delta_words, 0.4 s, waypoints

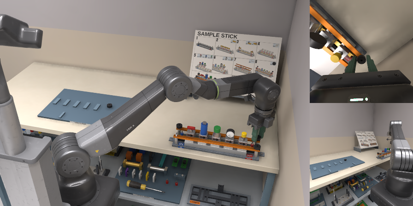R 416 866 1083, 0 100 0, 81 0 58, 31. Base. Camera 933, -1 54 84, 100 1 0

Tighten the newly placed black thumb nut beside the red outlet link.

R right 0 tipaway 0 close 18 B500500500
